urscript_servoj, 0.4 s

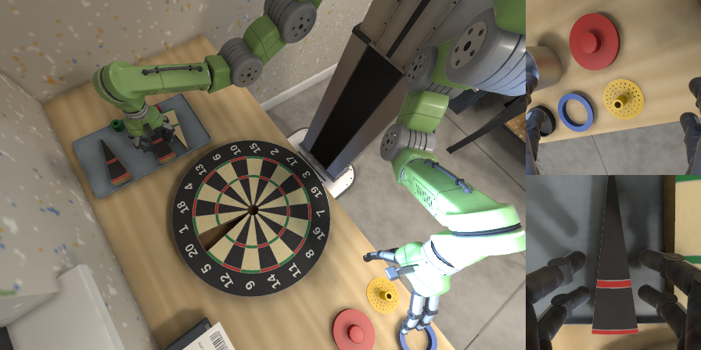R joints 9 24 18 68 56 -143 -127, 583 -276 34, 0 0 -100, -100 9 0, 45, tips 18 -31 147, 18 31 147, -18 31 146, -18 -31 146. L joints 38 -34 70 99 59 -147 83, 375 428 170, 30 24 -92, -42 -83 -35, 126, tips 18 74 147, 18 -74 147, -18 -74 147, -18 74 147. Torso joints 659. Base. Camera 600 197 741, -27 -24 -93, -78 62 7
servoj([0.1535, 0.4205, 0.3206, 1.1938, 0.9841, -2.5039, -2.2191]) # right
rq_move(163) # right
set_thumb([0.018, -0.031, 0.147]) # right
set_index([0.018, 0.031, 0.147]) # right
set_middle([-0.018, 0.031, 0.146]) # right
set_ring([-0.018, -0.031, 0.146]) # right
servoj([0.6680, -0.5938, 1.2304, 1.7203, 1.0383, -2.5651, 1.4420]) # left
rq_move(0) # left
set_thumb([0.018, 0.074, 0.147]) # left
set_index([0.018, -0.074, 0.147]) # left
set_middle([-0.018, -0.074, 0.147]) # left
set_ring([-0.018, 0.074, 0.147]) # left
set_torso([0.659])
set_base([0.000, 0.000, 0.0000])

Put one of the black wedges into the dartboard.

rq_move(219) # right
set_thumb([0.018, -0.017, 0.147]) # right
set_index([0.018, 0.015, 0.147]) # right
set_middle([-0.018, 0.015, 0.147]) # right
set_ring([-0.018, -0.015, 0.147]) # right
set_base([0.000, 0.000, 0.0001])
